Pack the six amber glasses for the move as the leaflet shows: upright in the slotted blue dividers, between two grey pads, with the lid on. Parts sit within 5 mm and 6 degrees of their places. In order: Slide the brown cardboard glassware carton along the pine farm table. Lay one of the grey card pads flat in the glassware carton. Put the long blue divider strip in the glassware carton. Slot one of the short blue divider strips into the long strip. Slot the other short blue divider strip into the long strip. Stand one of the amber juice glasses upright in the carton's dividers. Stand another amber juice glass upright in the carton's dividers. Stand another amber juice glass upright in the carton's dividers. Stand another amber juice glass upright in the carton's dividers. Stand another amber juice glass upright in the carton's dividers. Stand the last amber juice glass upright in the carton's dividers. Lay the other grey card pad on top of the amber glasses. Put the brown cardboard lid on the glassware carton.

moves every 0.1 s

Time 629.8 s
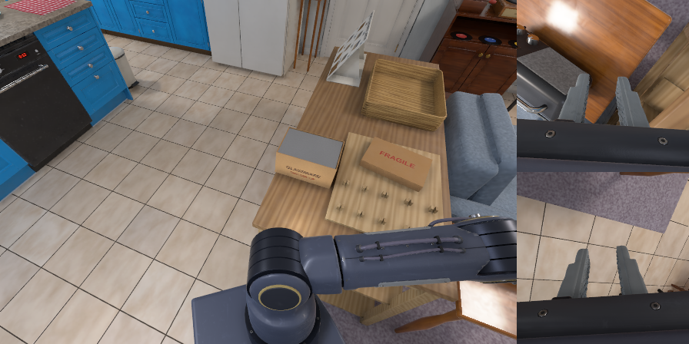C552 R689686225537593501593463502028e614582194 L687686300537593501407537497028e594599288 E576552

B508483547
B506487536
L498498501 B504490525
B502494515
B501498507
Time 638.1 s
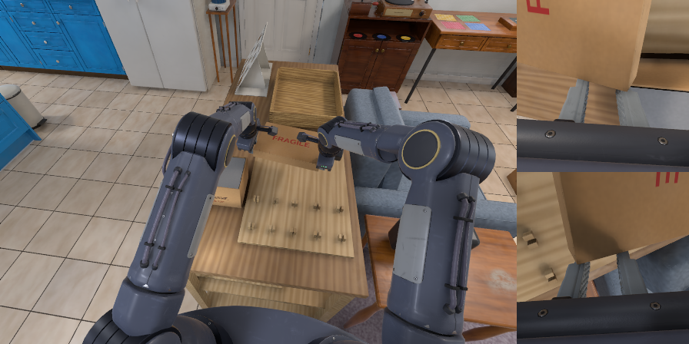C550 R558666398511593536527463589028e572569314 L495666418511593536472537412028e480576328 E507550

R451500492500497500500 L457501482500496499500e478481495
R451499492501497501500 L458501482500496499500
R451500492501497501500 L458501482
R451500492501497501500 L459501482499497499500
R452500492500497501500 L460501483499496499500
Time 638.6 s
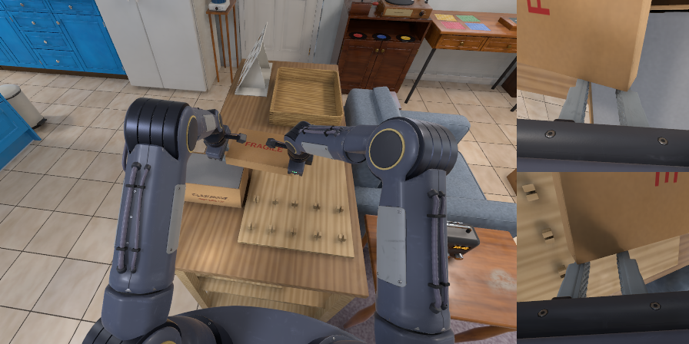C550 R534667394510593536522463590028e559568315 L470667409509593536477538410028e466566325 E507550

R451500492500497501500 L459501482500496500500
R452500492501497501500 L460501483500497500500
R452500492501497501500 L460501483499497499500
R451500492501497501500 L459502482499496499500e476495495
R451500491501498501500 L459502482500496500500e478495494
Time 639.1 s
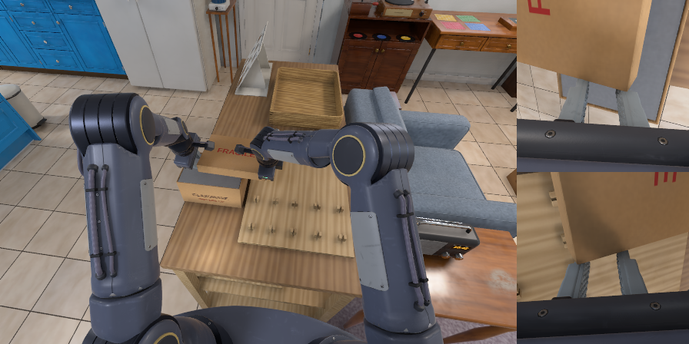C550 R511668390508593537516463591028e546569315 L446668401507593537483537409028e451562321 E507550

R452500491501498501500 L461501483500497500500e476497494
R452500491500497501500 L461501483500497499500e475498494
R457499493500497501500 L466501485499497499500e479499495
R466499494 L475501488
R480499496501499502500 L489500492500499500500
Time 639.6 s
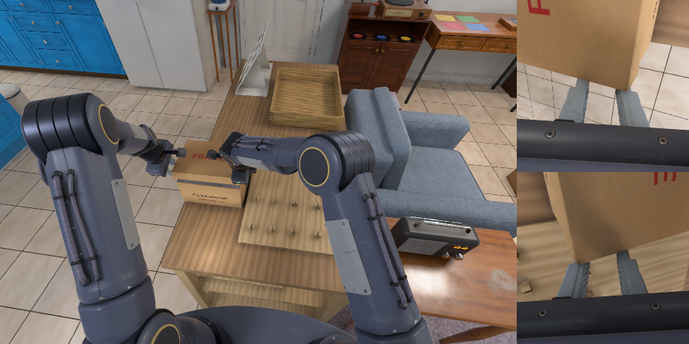C550 R491669386506593537512463592028e533573315 L426670394505593537487537408028e439560317 E507550

R490498498
hold
hold
R498504499503501502500 L506503498502500500500
R500511499505501503500 L507506498505500501500
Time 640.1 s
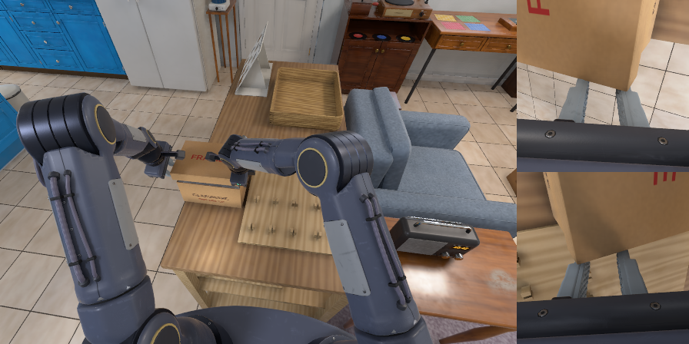C550 R491671386505592539513461591028e533573314 L426671394504592540487540409028e438560317 E507550

R502514498506500503500 L507507498506500502500
R502513498506500503500 L506507498505500502500
R500511499504500502500 L504508498503500501500
R499509500 L503508499
R497505500 L501505499
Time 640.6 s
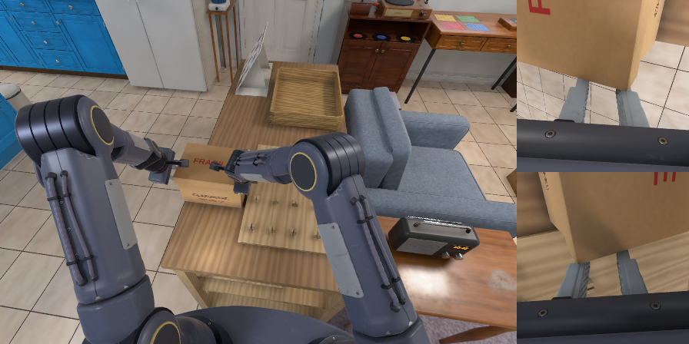C550 R492678386502589545513455589028e530574314 L426675394501589545486545412028e436562318 E507550

R495500500 L499502499500500499500
R495497500501501499500 L499504499500500497500
R496495500500500497500 L500506498499500496500
R497496502 L501504500499500497500
R499498504 L503501502
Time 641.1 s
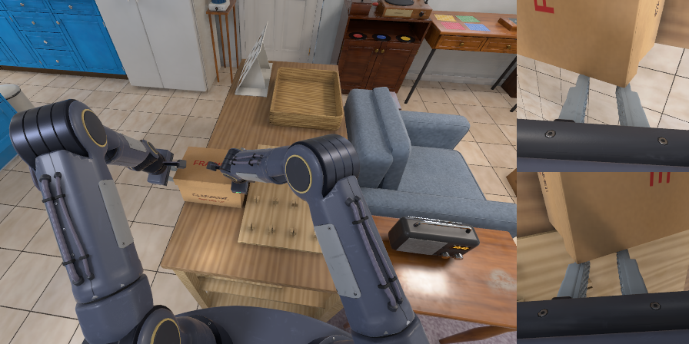C550 R491678387505589544512455589028e528575314 L425677394505589544487545411028e432564318 E507550

R500500503498501501500 L503501502497500500500
R499502501495501501500 L503503500495500500500
R499508501 L503508500496500500500
R499513500499500501500 L503513499
R499515499 L503515498
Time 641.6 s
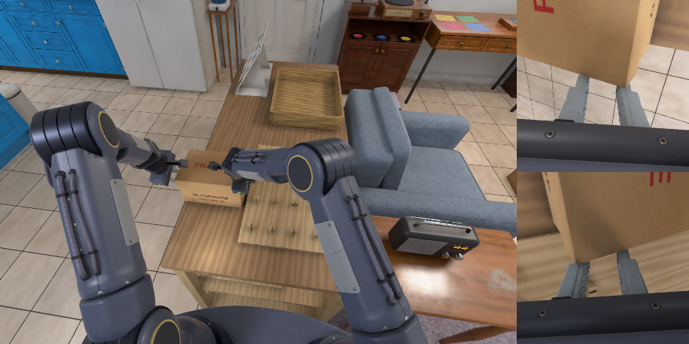C550 R491682387505592540512460591028e529579317 L426682395505592539487540409028e434567322 E507550

R499513499 L503514498
R499507499 L503508498
hold
L504501498
hold
R501498499 L503500498
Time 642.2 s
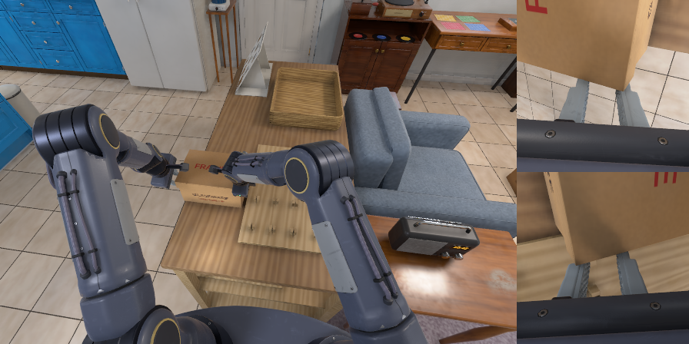C550 R491685387504592540512460591027e529581318 L426684395505592540487540409027e433569323 E507550

R507494499 L497496499
R512487498 L490488500
R512472497 L489472500
R507458496 L494458497e510478485
R503452490 L498452491e512473479
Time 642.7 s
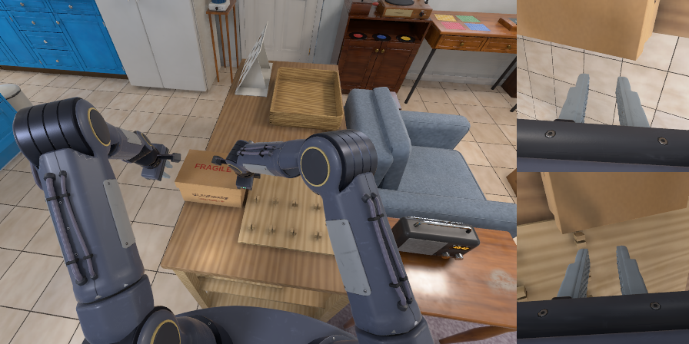C550 R495671386504591540513460591028e534573314 L422671394505592540487540409028e434563318 E507550

R500456485 L499455486e507474476
R499466486 L498465486e504479479
R500476489 L499475489e502486485
R500488493 L500488494e501494493
R501496497 L501496497e501499499
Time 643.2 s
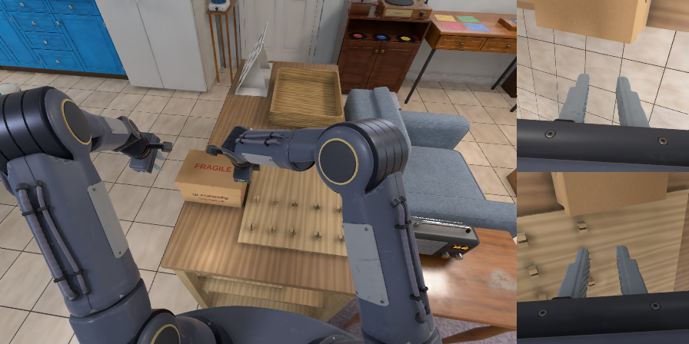C550 R494657380504592540513460591028e538562308 L421657389505592540487540409028e436553308 E507550

R501499499 Le500501501
hold
hold
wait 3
R502499499 L503499499
hold
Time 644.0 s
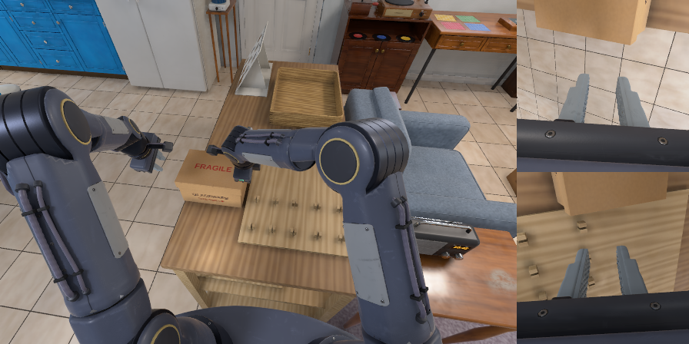C550 R495657380504592540513460591028e538562308 L422657389505592540487540409028e436553308 E507550

hold
hold
hold
hold
hold
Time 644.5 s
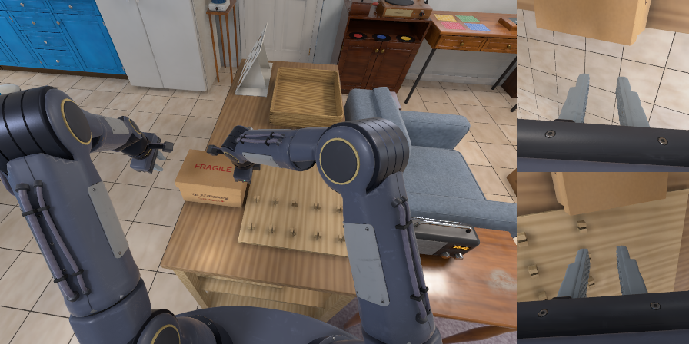C550 R495657380504592540513460591028e538562308 L422657389505592539487540409028e436553308 E507550

hold
hold
hold
hold
hold
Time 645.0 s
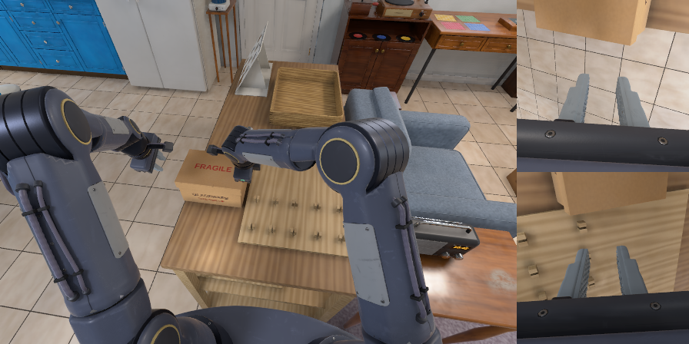C550 R495657380504592540513460591028e538562308 L422657389505592539487540409028e436553308 E507550

done
